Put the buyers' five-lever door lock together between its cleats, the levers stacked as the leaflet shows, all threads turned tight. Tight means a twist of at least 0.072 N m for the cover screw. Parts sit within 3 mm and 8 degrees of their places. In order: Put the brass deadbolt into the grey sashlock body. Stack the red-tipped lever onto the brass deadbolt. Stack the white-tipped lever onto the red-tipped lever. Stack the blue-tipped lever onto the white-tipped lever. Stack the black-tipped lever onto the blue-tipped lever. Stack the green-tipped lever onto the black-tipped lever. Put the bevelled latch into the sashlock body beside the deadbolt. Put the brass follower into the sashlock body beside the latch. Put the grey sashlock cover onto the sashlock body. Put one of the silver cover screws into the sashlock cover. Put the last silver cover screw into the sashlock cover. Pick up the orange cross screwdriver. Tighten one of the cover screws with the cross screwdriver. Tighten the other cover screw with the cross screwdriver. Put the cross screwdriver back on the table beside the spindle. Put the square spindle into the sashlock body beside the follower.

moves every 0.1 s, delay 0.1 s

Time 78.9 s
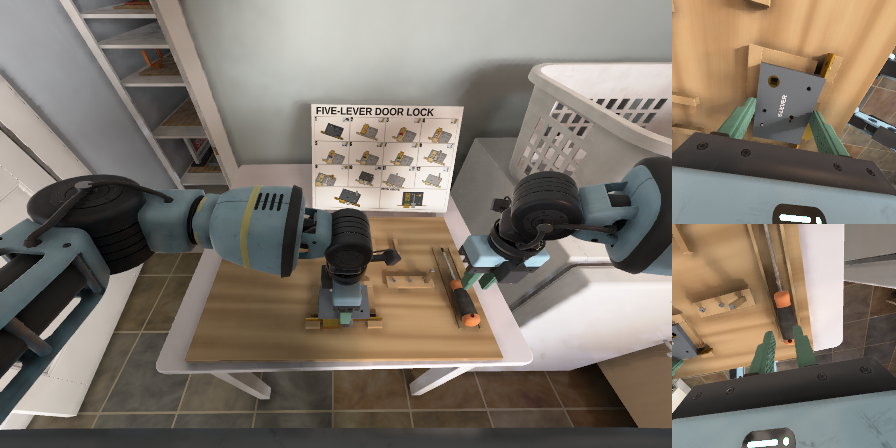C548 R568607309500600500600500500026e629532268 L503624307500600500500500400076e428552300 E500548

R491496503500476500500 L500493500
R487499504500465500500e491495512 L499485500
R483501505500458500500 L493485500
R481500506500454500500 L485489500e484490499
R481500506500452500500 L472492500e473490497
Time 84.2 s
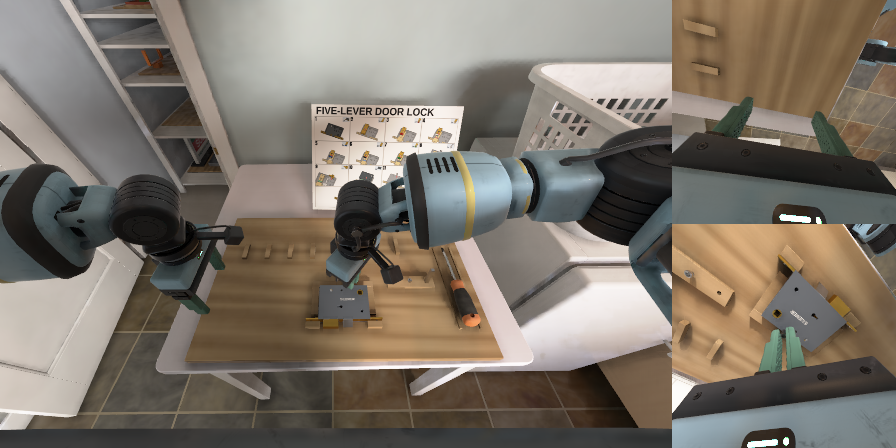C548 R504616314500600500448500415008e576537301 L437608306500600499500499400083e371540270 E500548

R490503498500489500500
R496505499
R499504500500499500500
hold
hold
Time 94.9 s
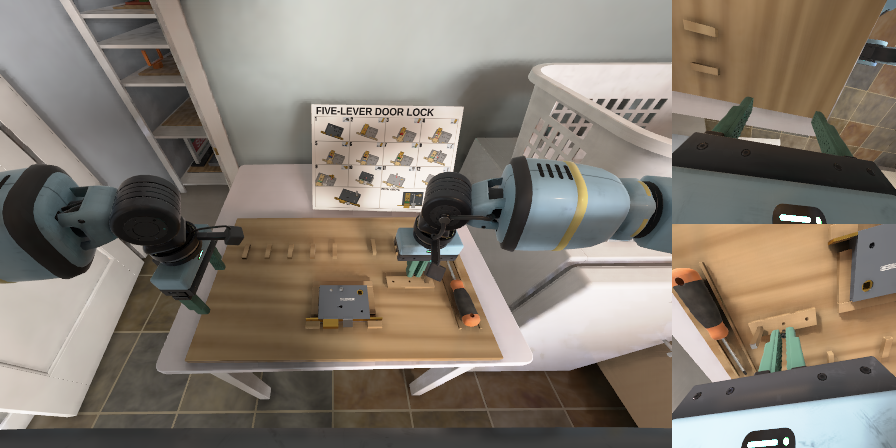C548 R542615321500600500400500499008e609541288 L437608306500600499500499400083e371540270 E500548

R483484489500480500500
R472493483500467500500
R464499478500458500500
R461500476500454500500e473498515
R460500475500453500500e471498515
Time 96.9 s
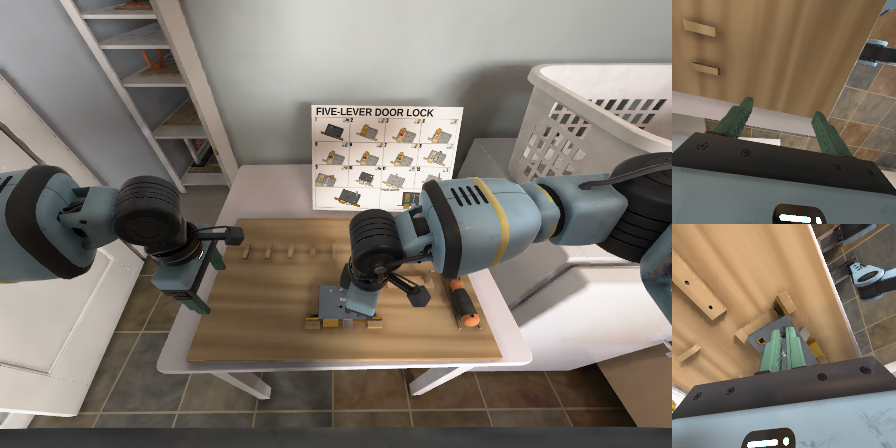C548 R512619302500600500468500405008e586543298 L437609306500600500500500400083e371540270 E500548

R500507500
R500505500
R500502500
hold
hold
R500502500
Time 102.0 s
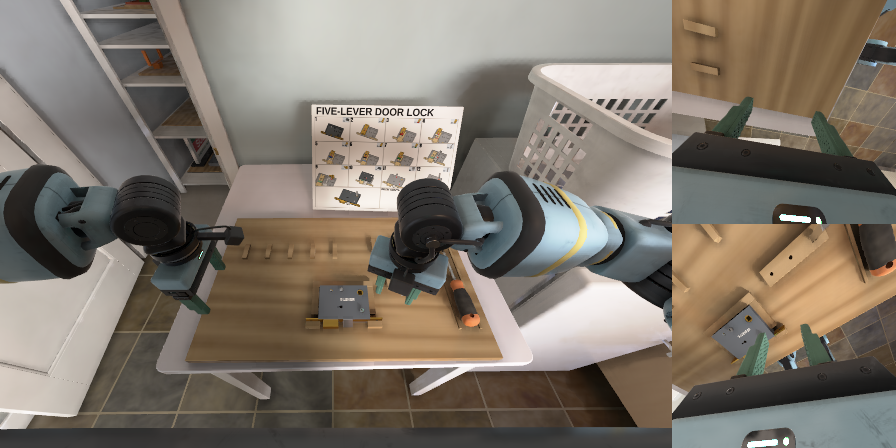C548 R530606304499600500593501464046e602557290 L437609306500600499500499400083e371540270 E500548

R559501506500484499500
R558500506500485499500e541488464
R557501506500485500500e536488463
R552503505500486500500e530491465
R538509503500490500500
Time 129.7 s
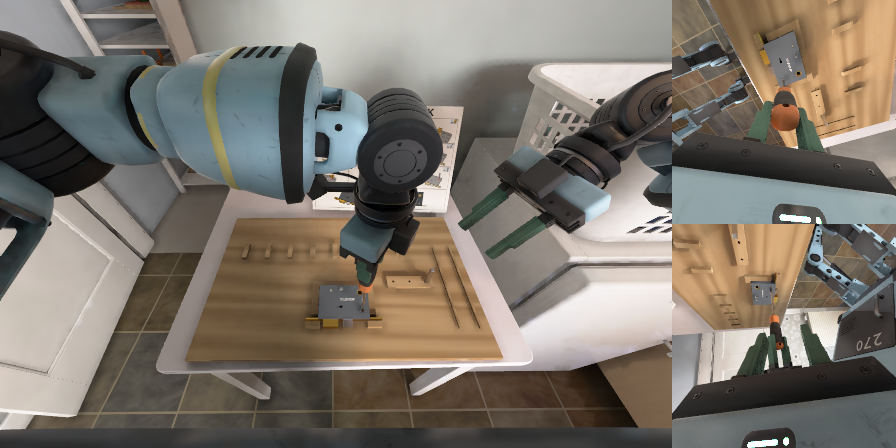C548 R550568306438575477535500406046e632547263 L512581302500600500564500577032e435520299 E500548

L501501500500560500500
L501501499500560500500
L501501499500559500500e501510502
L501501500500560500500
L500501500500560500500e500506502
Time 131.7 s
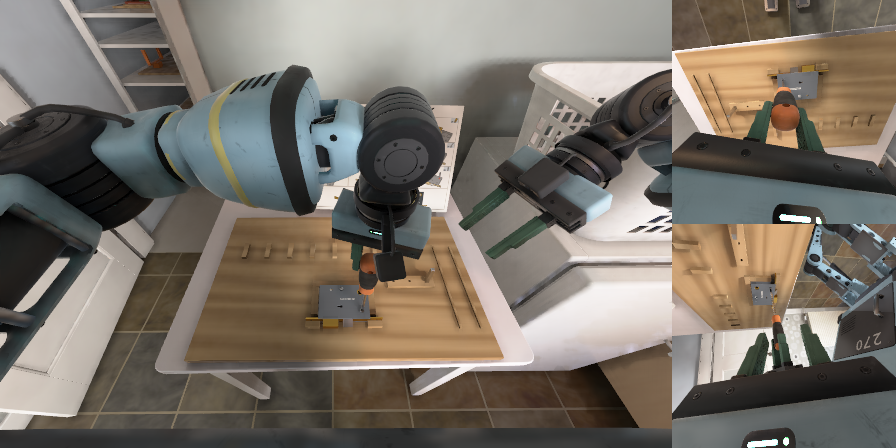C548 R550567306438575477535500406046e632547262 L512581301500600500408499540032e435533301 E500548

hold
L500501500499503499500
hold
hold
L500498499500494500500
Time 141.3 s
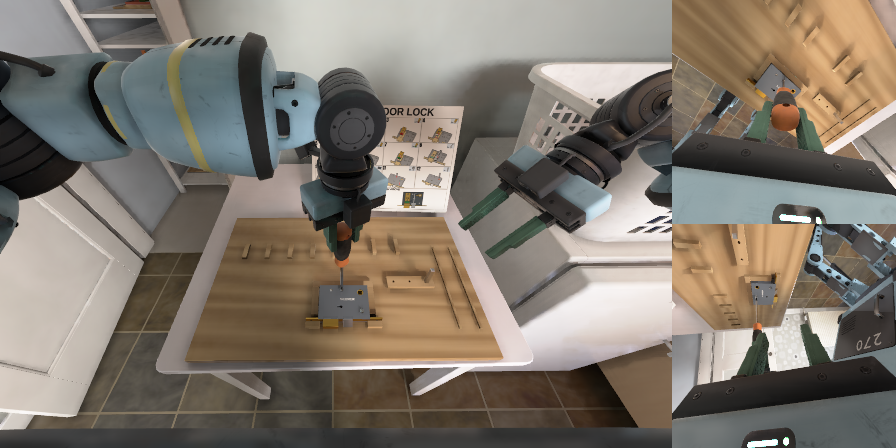C548 R550567306438575477535500406046e633546262 L501581314500600500593500537032e426520298 E500548

L501501499500559501500e502508502
L501501499500559501500
L500501499500560501500e499506501
L500501498500560500500
L499501499500560501500e500505501
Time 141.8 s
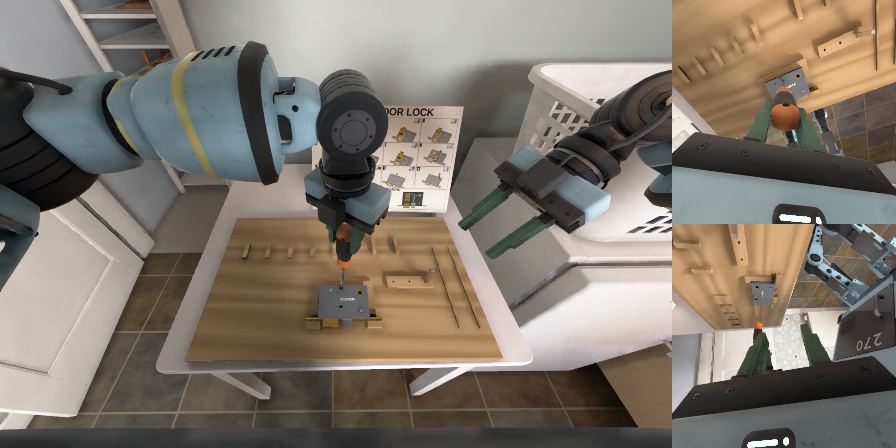C548 R550568306437575477535500406046e633546262 L502581313501600500574500433032e426525299 E500548

L499501499500560501500
L499501499500560501500
L499501499501560501500e501505501
L498501499501559501500
L498501499500559501500e498503500
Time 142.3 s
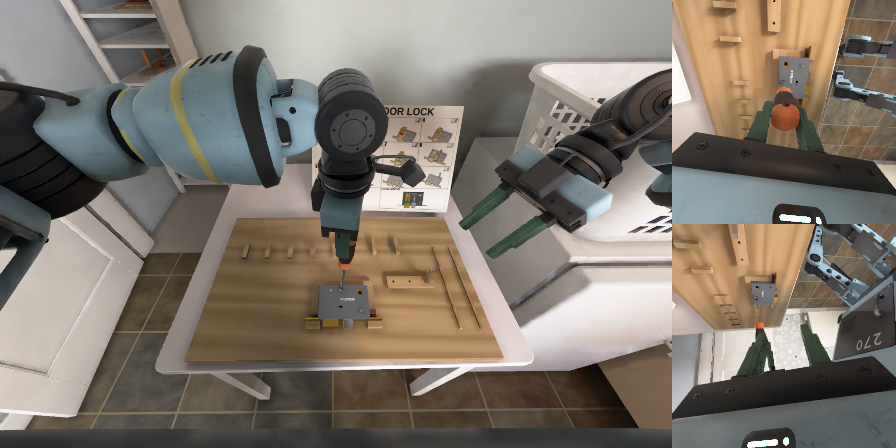C548 R550567306438575477535500406046e633546262 L502580313500600500472500404032e425528300 E500548

L498501500500560501500
L498501500500560501500
L498501500501558501500e498503500
L498501501501557500500
L498501502500557501500
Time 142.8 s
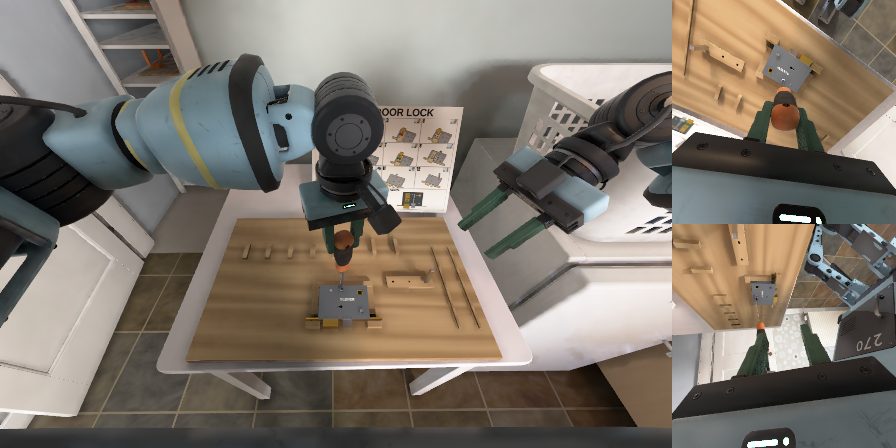C548 R550568306437575477535500406046e633546262 L501581313501600500400501492032e424532300 E500548

L499501502500556501500
L500501501501538501500e500499500
L500501500501515501500
hold
hold
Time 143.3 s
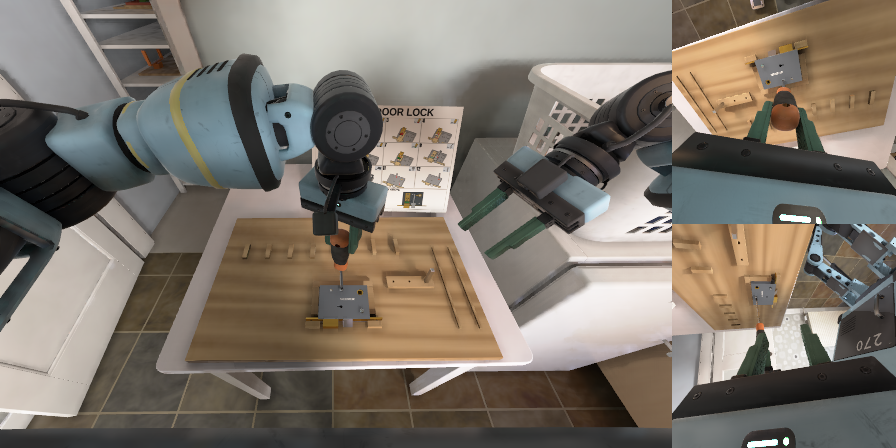C548 R550568306437575477535500406046e633546262 L501581313500600500411500545032e425532300 E500548

L500498499500495500500
L500495498500487500500
L501494498500469500500
L502496499500451500500
L502499500500443500500e503495500
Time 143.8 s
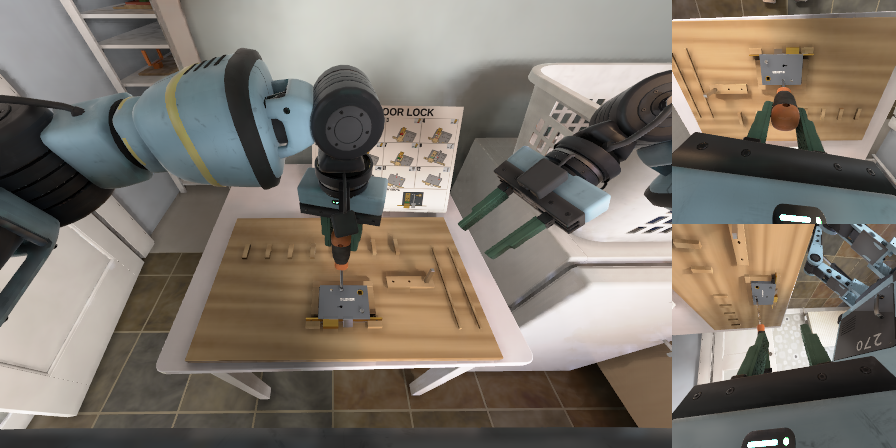C548 R550568306438575477535500406046e633546262 L501579312500600500400500503032e425531300 E500548

L502500500500442500500
L502499500500442500500e501492499
L502499501500442500500
L502500502500441500500
L501500502500441499500e500494499
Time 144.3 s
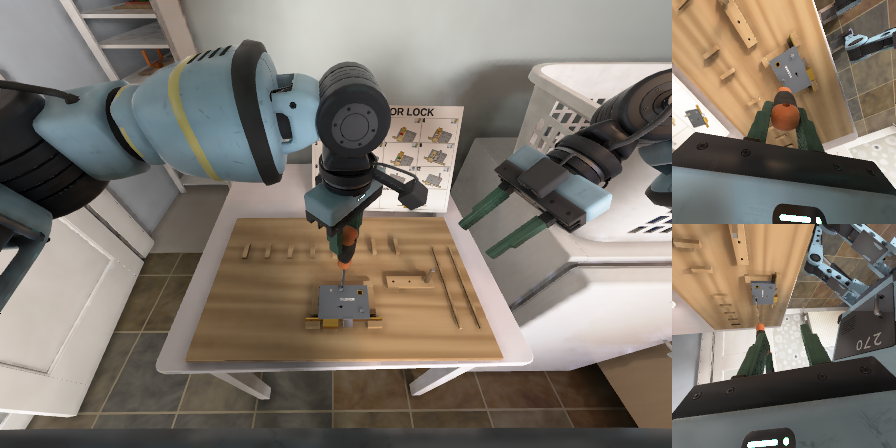C548 R550567306438575477535500406046e633546262 L502579313500600500442500419032e426528300 E500548

L501499502500442499500
L500499502499442500500
L500501501499441500500e500494500
L500500502500441500500
L499500501500442500500e500491498
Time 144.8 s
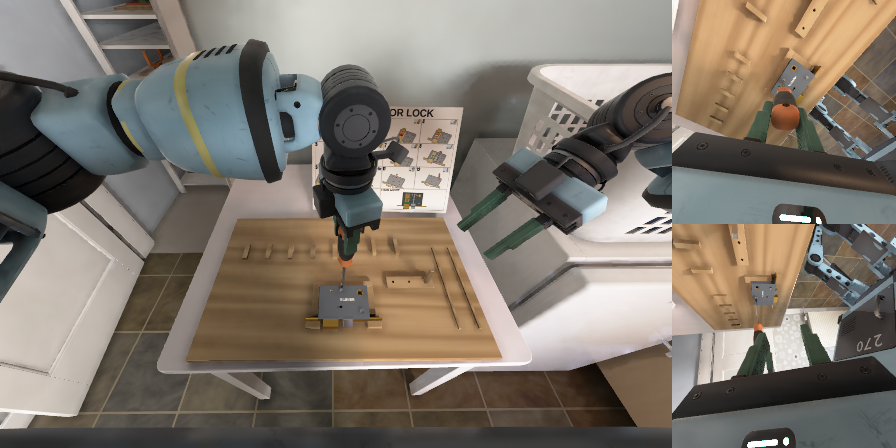C548 R550568306438575477535500406046e633546262 L502580314500600500546500411032e426526300 E500548

L499499501500442499500
L498499501500441499500
L499499501500441500500e500491498
L498500501499441500500
L498500500500441500500
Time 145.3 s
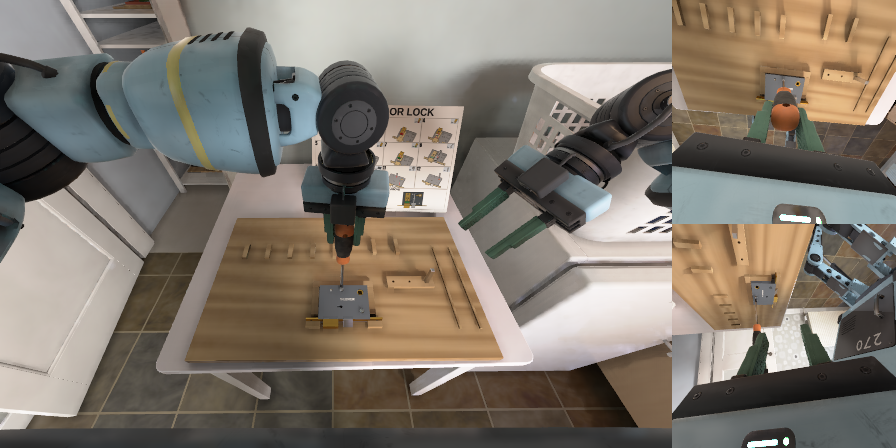C548 R550568306437575477535500406046e633546262 L501579314500600500599500511032e426520298 E500548

L498500500500442500500e498490497
L498500499500442500500
L499499499500441499500
L498500499500445500500e500490497
L499501499500466500500
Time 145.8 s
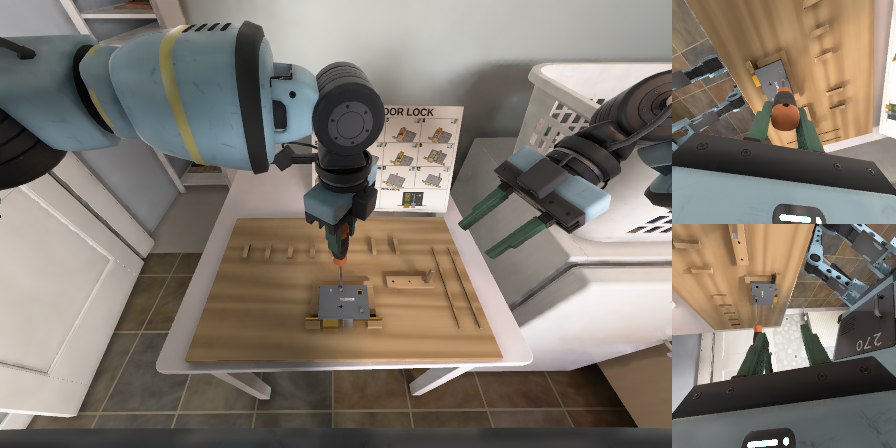C548 R550568306437575477535500406046e633546262 L500579314500600500547500588032e425517297 E500548

L500502499500488500500
L500504500
L500505501500504500500
L501503501500524500500
L501501501500547500500e500507502
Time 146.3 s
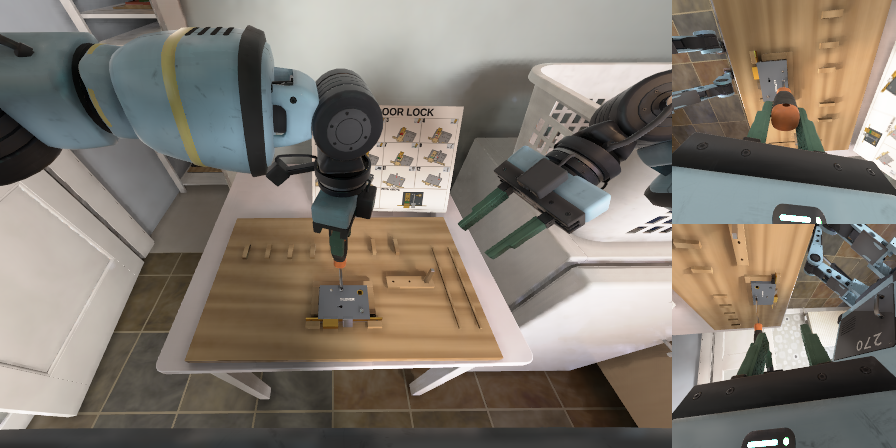C548 R550568306437575477535500406046e633546262 L500581314500600500534500594032e425516297 E500548

L501501501500558500500
L501501500501559500500
L502501500501559501500e502510503
L502501500500560501500
L501501500500560501500e502508502
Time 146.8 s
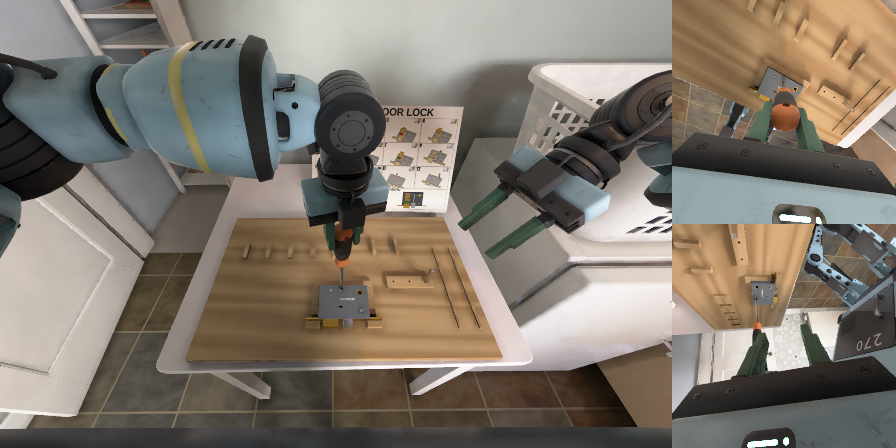C548 R550568306437575477535500406046e633546262 L502581314500600500600500504032e426522299 E500548

L500501499500560500500
L500501499500560500500e500505501
L500501499500559501500
L500501499501559501500
L500501499501560501500e500506501
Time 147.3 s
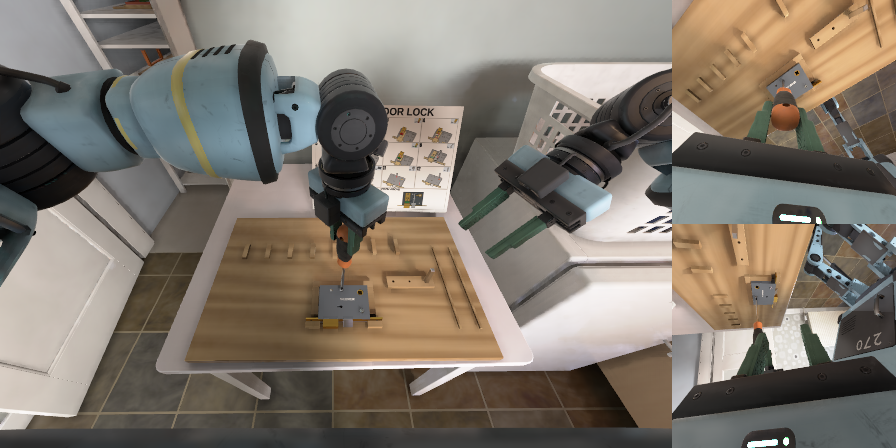C548 R550567306437575477535500406046e633546262 L502581313501600500558499418032e426524299 E500548

L500501499501560501500
L499501499501560501500
L499501499501560500500e500506501
L499501500501560500500
L499501500501559500500e498503500
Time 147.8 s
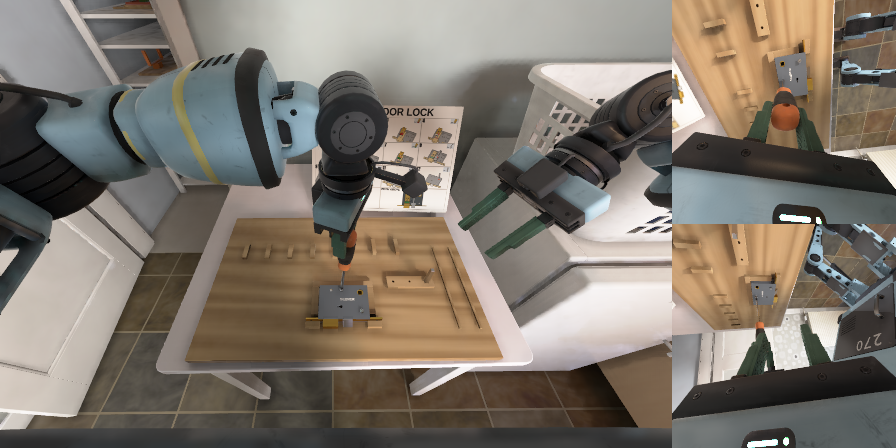C548 R550568306438575477535500406046e633546262 L502581313500600499442500419032e425529300 E500548

L499501500501559500500
L499501500501560500500
L499501500501560500500e500506501
L499501501500559500500
L499501501500555500500e498502500
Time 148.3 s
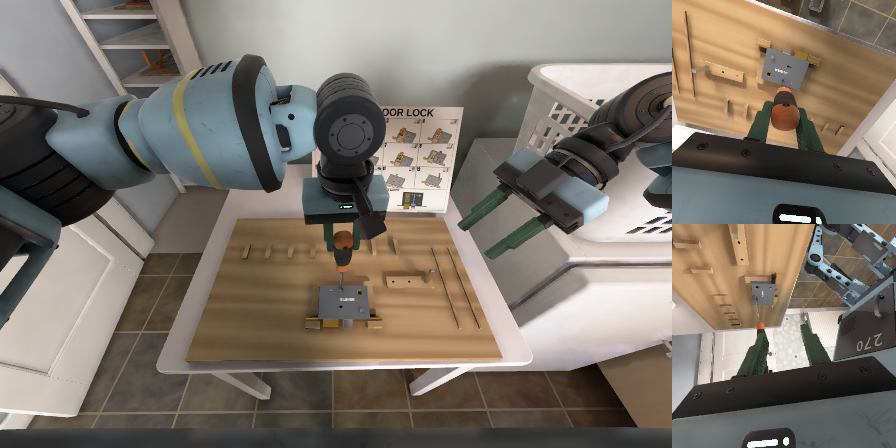C548 R550568306438575477535500406046e633546262 L501581313500600500400500504032e425531300 E500548

L499501501500536500500
hold
hold
L500501500500500500500
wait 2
L500498499501495500500
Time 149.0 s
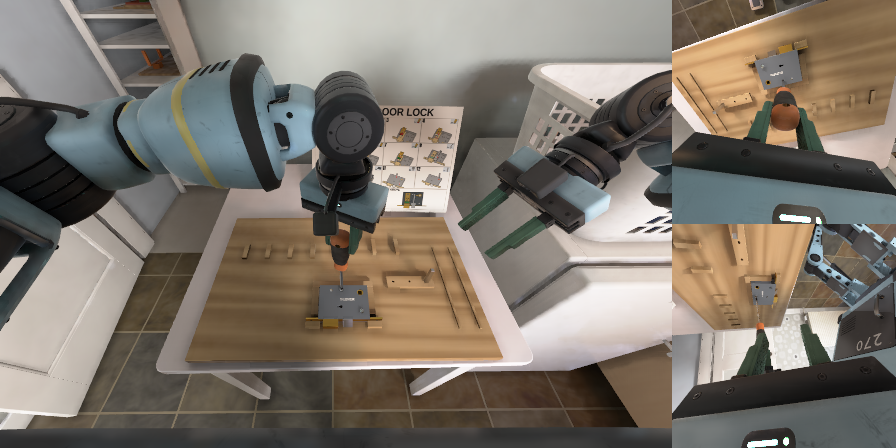C548 R550568306438575477535500406046e633546262 L501581313500600499411500546032e425532300 E500548

L500495498500488500500
L501495498500471500500
L502497499500453500500
L502498500500443500500e501492499
L502499500500441500500
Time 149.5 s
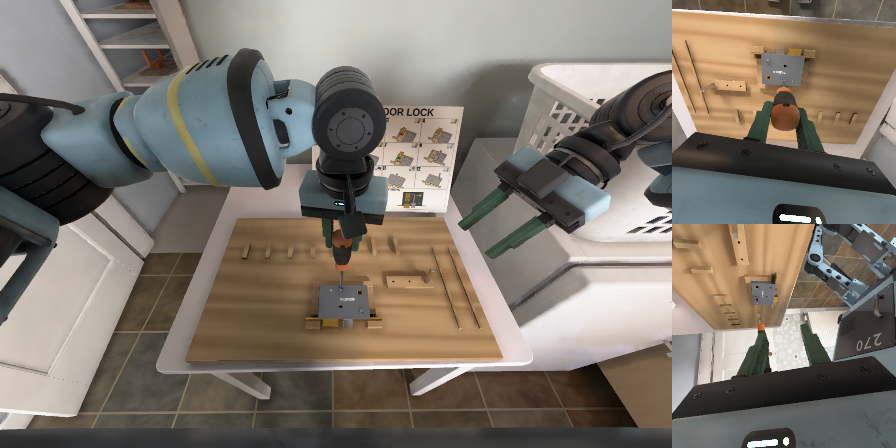C548 R550568306437575477535500406046e633546262 L501580312500600500400500506032e425531300 E500548

L503499501500442500500
L502500501500442500500e503496500
L502500502500441500500
L501500502500441499500e500493499
L501499502500442499500
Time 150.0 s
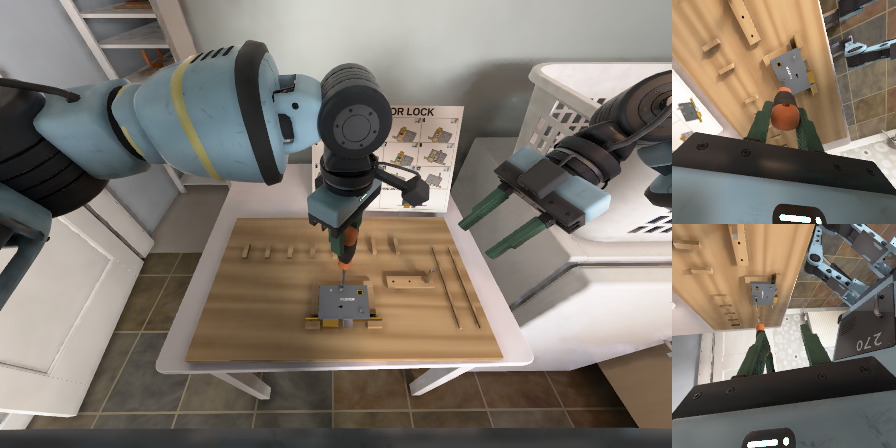C548 R550567306437575477535500406046e633546262 L502579313500600500459500409032e426526300 E500548

L500499502500442500500e501493500
L500500502499441500500
L500500502500441499500e500491498
L499500502500442500500
L498499501500442500500
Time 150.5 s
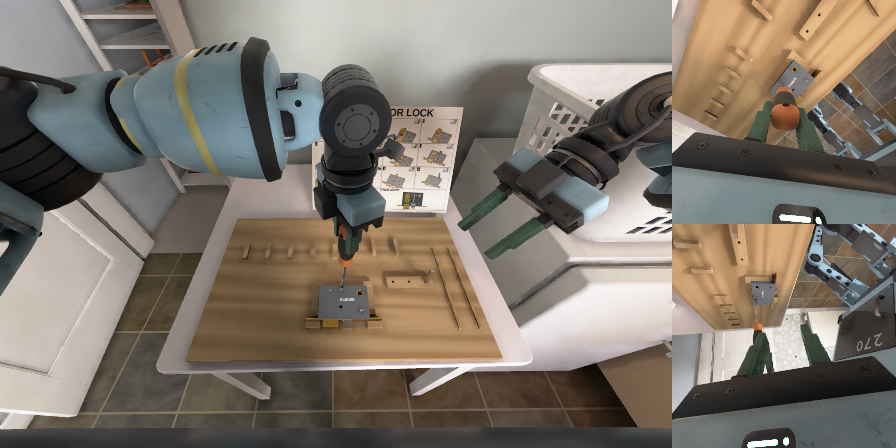C548 R550568306438575477535500406046e633546262 L502579314500600500562500422032e427522299 E500548

L498499501500441499500e499491498
L497500501500441499500
L498499501500442500500
L498500500499442500500e500492498
L498500499500441500500
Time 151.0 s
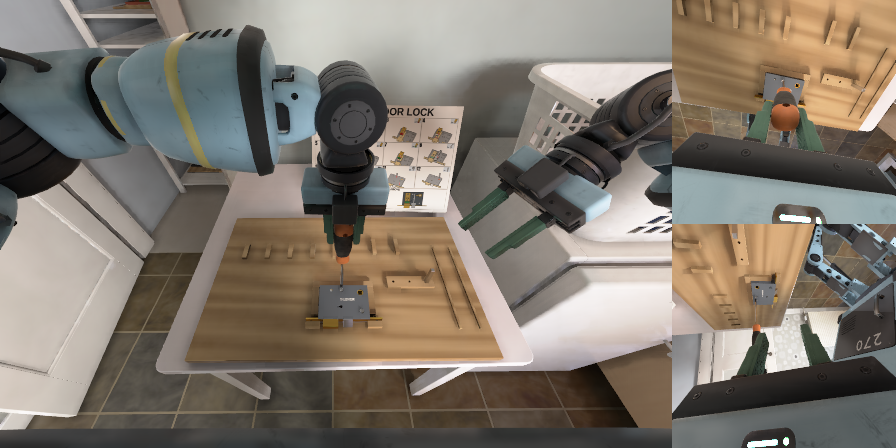C548 R550568306438575477535500406046e633546262 L501579314500600500598500519032e426518298 E500548

L498500499500441499500e498487496
L498500498500441499500
L498499499500444500500
L499501499500464500500
L500502500500486500500
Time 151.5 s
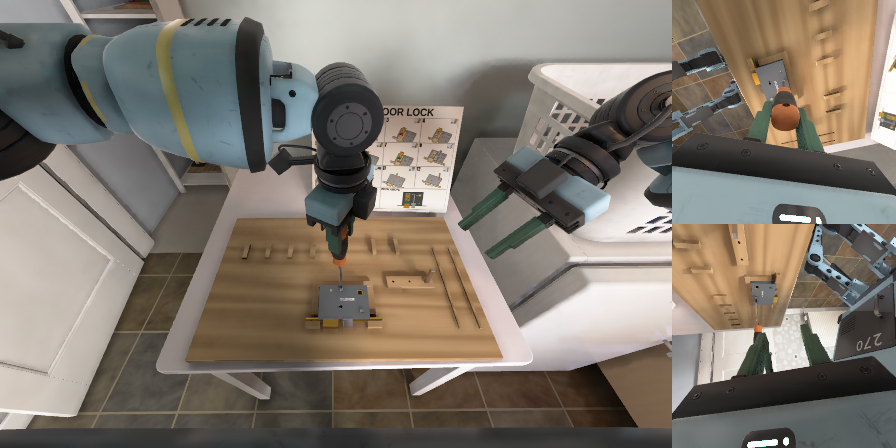C548 R550568306437575477535500406046e633546262 L500579314500600500539500592032e426514296 E500548

L500504500
L500505500500502500500
L501504500500522500500e500503501
L501504501500546500500e501509503
L502504501500558500500e500513504
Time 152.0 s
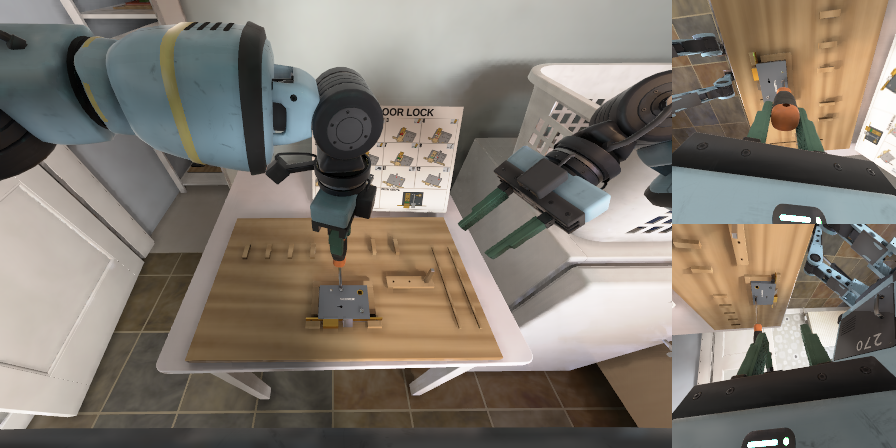C548 R550568306438575477535500406046e633546263 L500580314500600500548500588032e426515297 E500548

L502504501499560500500e500514504
L502504500499561500500e500511503
L501504500500561500500
L501504499500561501500
L501504499500561501500e501512503
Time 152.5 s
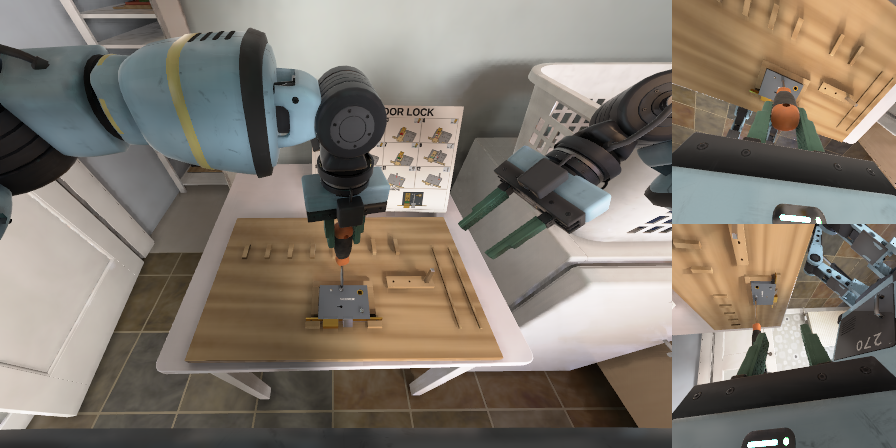C548 R550568306437575477535500406046e633546262 L501580314501600500600499496032e426521298 E500548

L501504499500561501500e503507502
L500504499500561501500e500509502
L500504499500560501500e501509502
L500504499500560501500e501508502
L499504499501561501500e501507502
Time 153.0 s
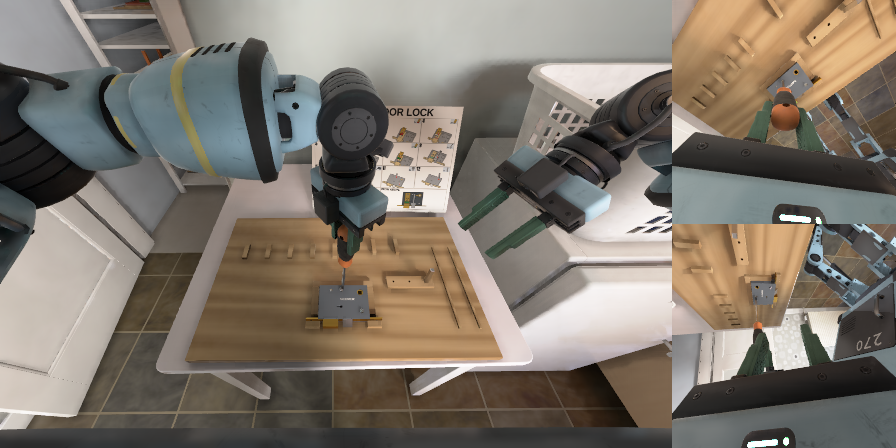C548 R550568306437575477535500406046e633546262 L502580314501600500551499414032e426524299 E500548

L499504499501561501500e500507501
L499504500501561501500e499507501
L498504500501561501500e499507501
L498504500501560500500e498508501
L498504500501560500500e499507501
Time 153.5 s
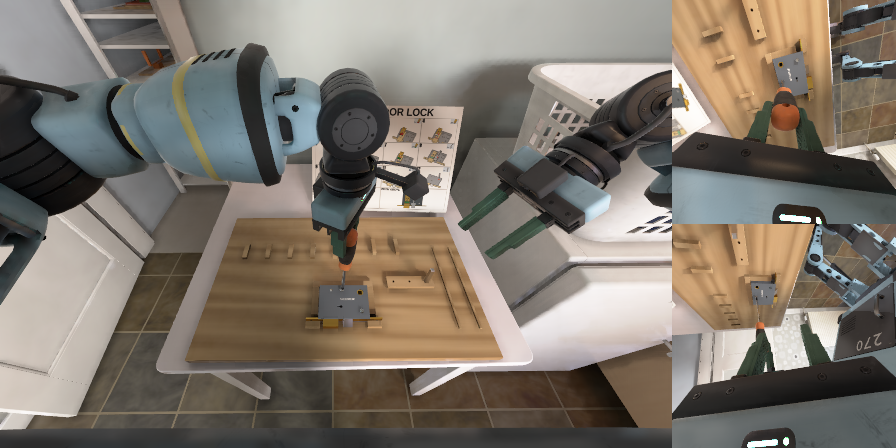C548 R550568306438575477535500406046e633546262 L502580313500600499436499423032e426528300 E500548

L498504501501561500500e499508501
L498504501501561500500e499508501
L498504501501560500500e499507501
L499504501501557500500e497505500
L499504501501539499500
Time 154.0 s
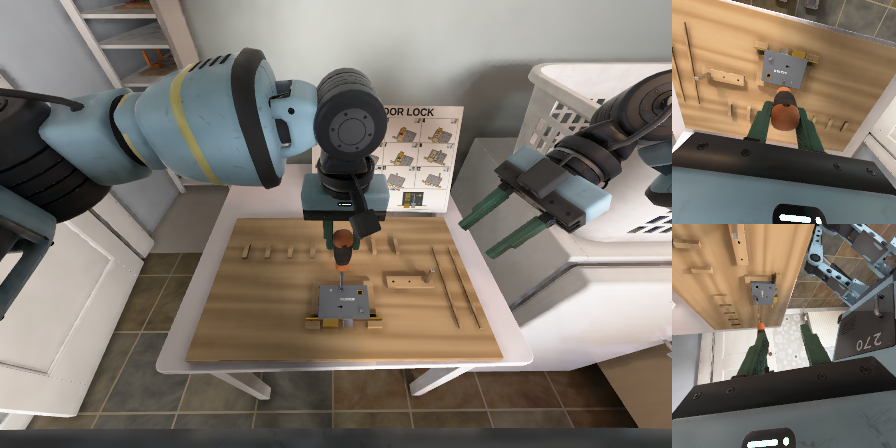C548 R550567306438575477535500406046e633546262 L501580312500600499401500512032e425529300 E500548

L500504501500517499500
hold
hold
L500498499500495500500
L501495499500487500500
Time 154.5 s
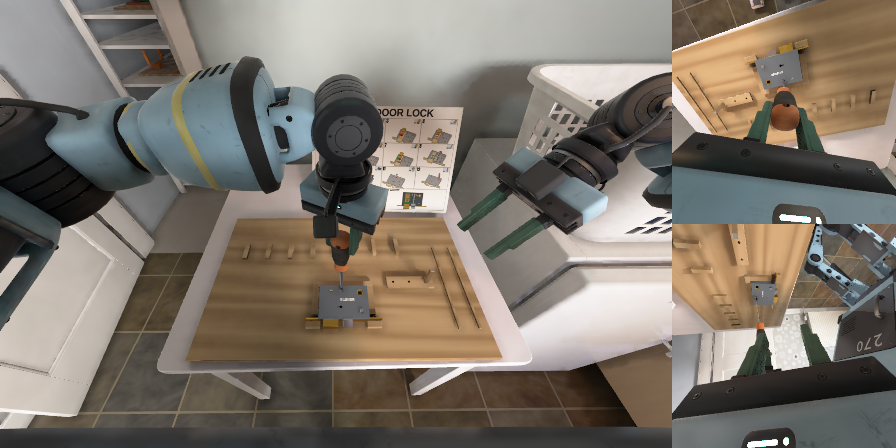C548 R550568306437575477535500406046e633546262 L501582313500600500411500546032e425532300 E500548

L501494500499469500500
L502497500500452500500e503494500
L502499500500443500500
L502499500500441500500e501493499
L501497501500442500500
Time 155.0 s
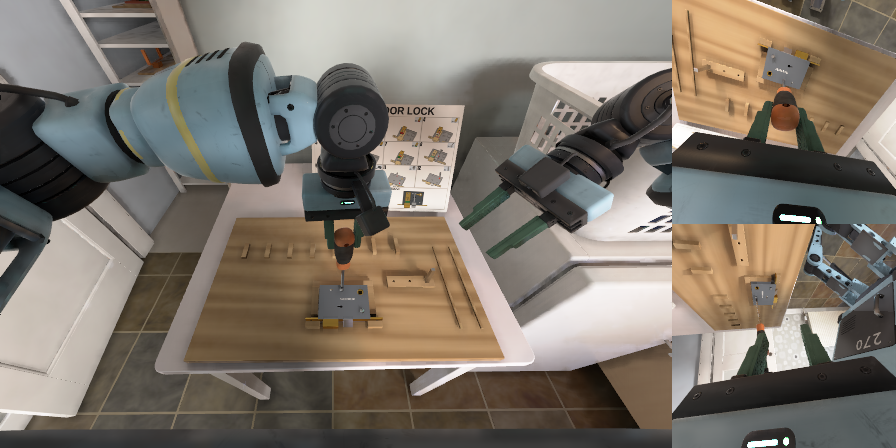C548 R550567306438575477535500406046e633546262 L501579312500600500402500482032e425528300 E500548

L501500501500442500500e501493499
L501502501499441500500
L501499502500441500500e501494500
L500500502500442500500
L500499502500442499500e499491498
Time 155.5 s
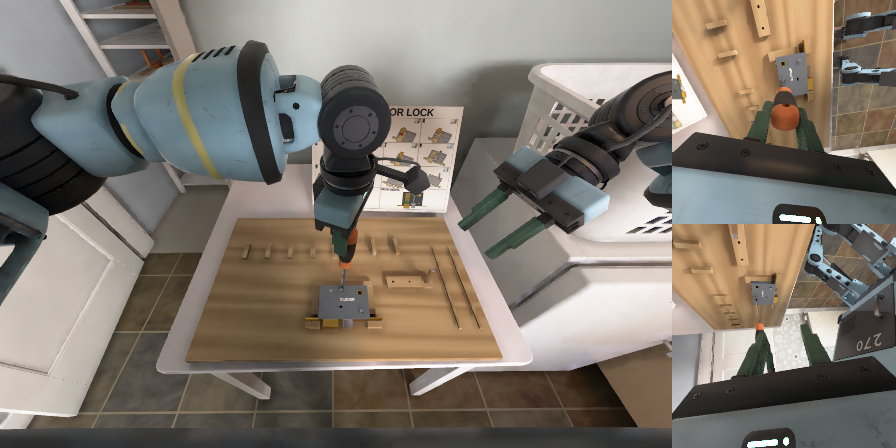C548 R550568306437575477535500406046e633546262 L502580313500600500482500402032e426525299 E500548

L500499502500441499500
L499500501500441500500
L499500501499441500500e499492498
L499499501500442499500
L498500501500442500500
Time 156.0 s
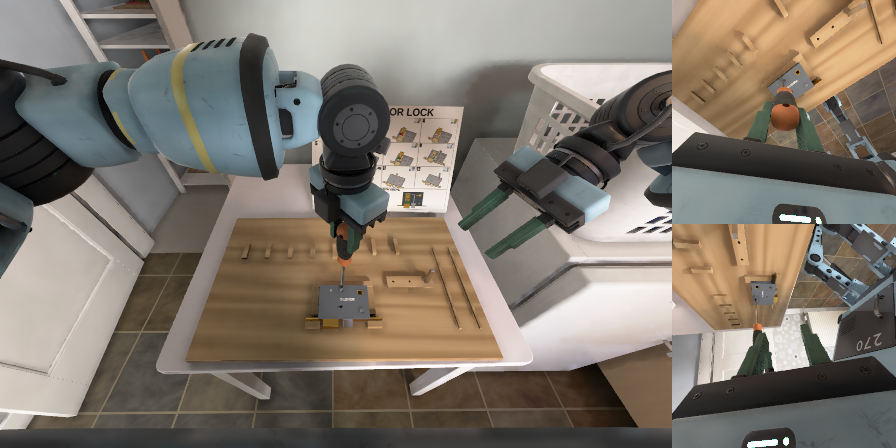C548 R550568306438575477535500406046e633546262 L502580314500600500572500430032e426522299 E500548

L498500500500441500500e501491498
L499500500500441500500
L499499499500442499500e500489497
L499500499500442499500
L498499499500441500500e499488496
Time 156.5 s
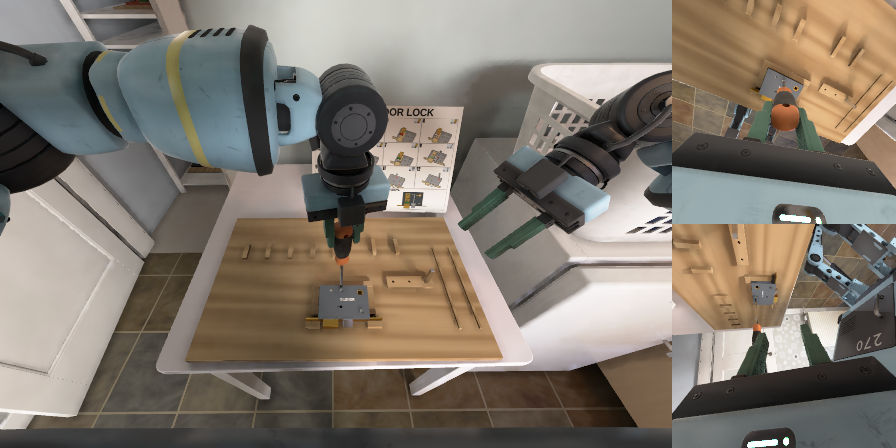C548 R550568306437575477535500406046e633546262 L501580314500600500595500532032e426517297 E500548

L498500499500441500500
L499500499500445500500
L500501499500466499500e502493498
L500502499500488499500
L500504500500498500500
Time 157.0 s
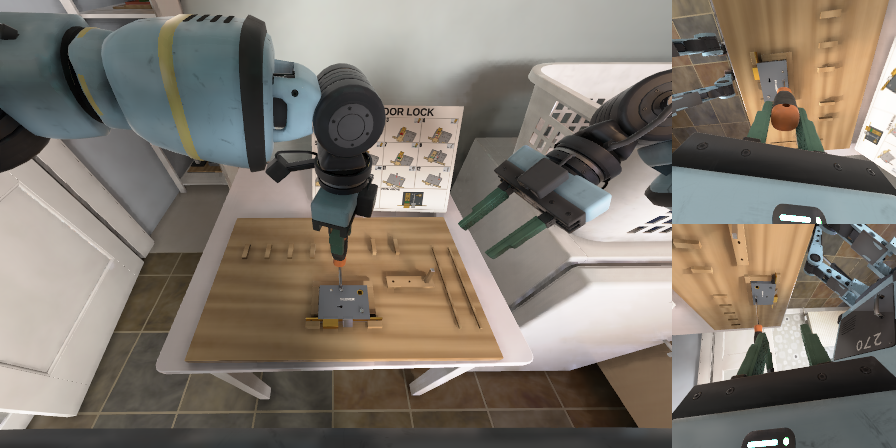C548 R550568306437575477535500406046e633546262 L500580314500600500530500596032e426512296 E500548

L500505500500504500500
L501503501500525500500
L501502501500547501500
L501501501500557501500e500510503
L501501501500560500500
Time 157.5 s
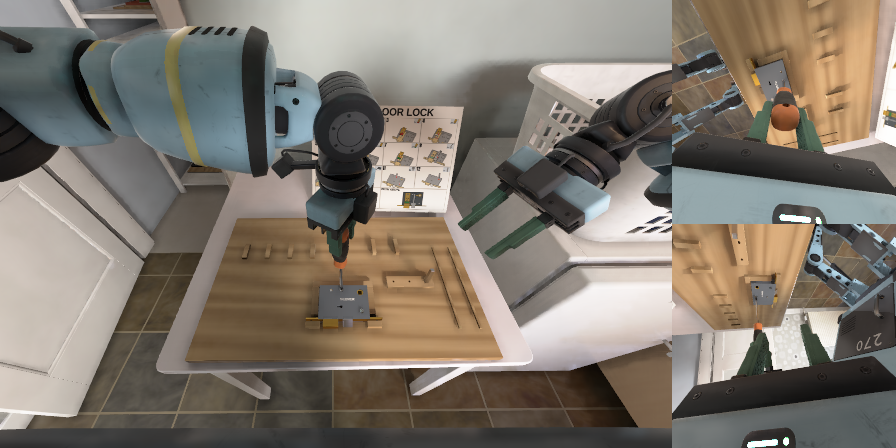C548 R550568306438575477535500406046e633546262 L501581314500600500568500573032e426516297 E500548

L500501501500560500500e500510503
L501501501500560500500
L501501500501560500500e499508502
L501501500501559500500
L501501500501559500500
